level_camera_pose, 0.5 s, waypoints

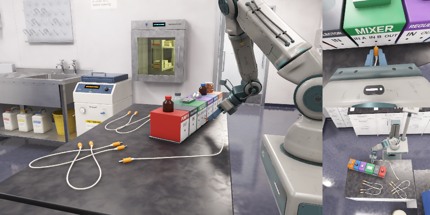R 230 294 1007, -62 71 33, 48 1 88, 12. Base. Camera 1203, 0 24 97, 100 -1 0
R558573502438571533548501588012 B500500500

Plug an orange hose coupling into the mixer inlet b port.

R554573504438571534548500588000
